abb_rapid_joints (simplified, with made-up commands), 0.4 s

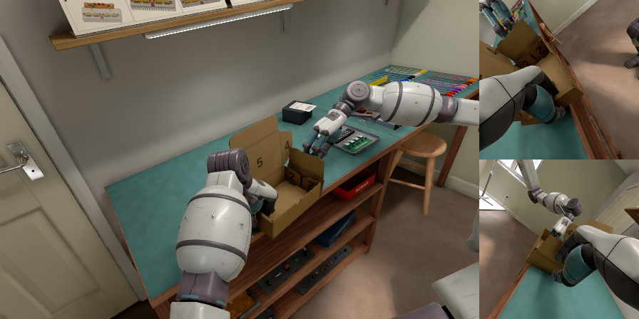R joints 71 48 -46 104 112 -61 -64, 658 -93 905, 7 43 -90, -7 90 42, 26, tips 21 35 153, 30 81 154, 6 81 154. L joints 63 47 -38 113 72 -84 -42, 623 196 825, 8 21 -97, -8 98 21, 3, tips 21 -45 152, 29 -69 152, 6 -68 149. Torso joints 423. Base. Camera 159 499 1431, 72 -42 -56, -57 -82 -11
T_ROB_R: MoveAbsJ [70.9,48.3,-46.0,103.5,111.8,-61.0,-63.7], v10, fine, tool0;
T_ROB_R: g_MoveTo 25.7;
T_ROB_R: Set_thumb [21.4,34.6,153.3];
T_ROB_R: Set_index [30.1,80.7,154.3];
T_ROB_R: Set_middle [5.5,80.7,153.6];
T_ROB_L: MoveAbsJ [63.1,46.7,-38.4,113.0,72.0,-84.5,-41.5], v10, fine, tool0;
T_ROB_L: g_MoveTo 3.2;
T_ROB_L: Set_thumb [21.4,-44.8,152.2];
T_ROB_L: Set_index [28.8,-68.9,152.4];
T_ROB_L: Set_middle [5.8,-67.8,149.3];
Set_torso [423.4];
Set_base [0.0,0.0,0.0];

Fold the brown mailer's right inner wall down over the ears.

T_ROB_R: MoveAbsJ [71.7,47.0,-46.7,104.5,110.1,-60.2,-61.3], v50, fine, tool0;
T_ROB_R: g_MoveTo 26.3;
T_ROB_R: Set_thumb [21.7,34.9,152.8];
T_ROB_R: Set_middle [6.5,81.7,154.6];
T_ROB_L: MoveAbsJ [62.8,46.8,-38.5,112.8,71.7,-84.3,-41.8], v10, fine, tool0;
T_ROB_L: g_MoveTo 0.0;
T_ROB_L: Set_thumb [22.1,-74.6,139.6];
T_ROB_L: Set_index [28.9,-57.0,148.0];
T_ROB_L: Set_middle [6.5,-57.7,143.8];
